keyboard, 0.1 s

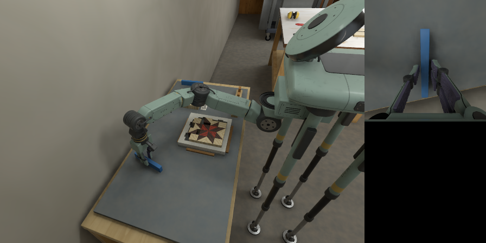R -220 742 555, 0 100 0, -58 0 -82, 27. Base. Camera 1647, -4 68 73, 100 7 0

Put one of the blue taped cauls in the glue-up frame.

> x17
